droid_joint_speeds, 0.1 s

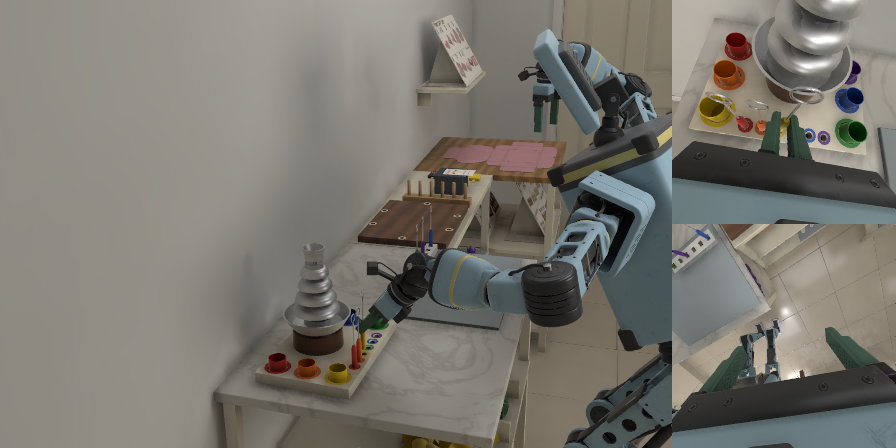R joints 160 58 -91 107 -56 115 -123, 386 -302 1196, 0 1 -100, 0 -100 -1, 110. L joints 136 102 -119 119 52 -47 45, 466 545 897, 67 15 -73, 21 -98 -1, 11. Torso joints 392. Base. Camera -383 1779 1676, 56 -76 -34, -81 -58 -4

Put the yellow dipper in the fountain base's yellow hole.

[0.00, 0.01, 0.00, 0.01, 0.00, 0.00, 0.00, 0.00, -0.06, 0.01, -0.07, 0.01, -0.12, 0.10, 0.09, 0.93, 0.000, 0.000, 0.000, 0.00]
